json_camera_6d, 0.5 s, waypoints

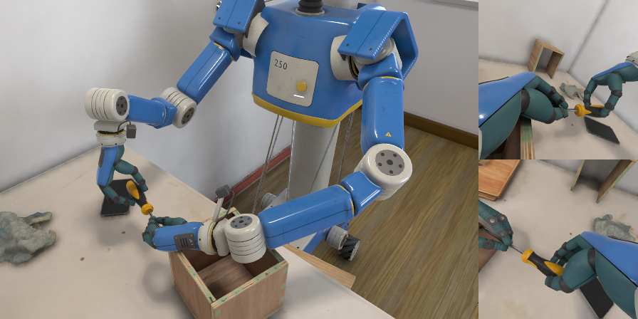R -249 83 866, 54 64 54, -72 68 -9, 27, tips 14 23 124, 24 64 126, 6 66 125. L -180 138 796, -53 -15 84, 83 -32 46, 0, tips 15 -40 125, 23 -52 125, 6 -54 125. Base. Camera 1443, 0 -81 -59
{"right": {"position": [-0.249, 0.083, 0.866], "rotation": [0.432, 0.342, -0.834, -0.723, 0.685, -0.093], "gripper": 0.027, "thumb": [0.014, 0.023, 0.124], "index": [0.024, 0.064, 0.126], "middle": [0.006, 0.066, 0.125]}, "left": {"position": [-0.180, 0.138, 0.796], "rotation": [-0.196, -0.936, -0.291, 0.827, -0.317, 0.464], "gripper": 0.000, "thumb": [0.015, -0.040, 0.125], "index": [0.023, -0.052, 0.125], "middle": [0.006, -0.054, 0.125]}, "base": [0.000, 0.000, 0.000]}

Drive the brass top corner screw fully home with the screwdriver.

{"right": {"position": [-0.248, 0.085, 0.868], "rotation": [0.609, 0.239, -0.756, -0.788, 0.077, -0.611], "gripper": 0.047, "thumb": [0.015, 0.016, 0.124], "index": [0.023, 0.077, 0.125], "middle": [0.006, 0.078, 0.125]}, "left": {"position": [-0.180, 0.143, 0.801], "rotation": [-0.189, -0.926, -0.326, 0.825, -0.330, 0.459], "gripper": 0.001, "thumb": [0.015, -0.047, 0.122], "index": [0.023, -0.050, 0.124], "middle": [0.006, -0.052, 0.124]}, "base": [0.000, 0.000, 0.000]}
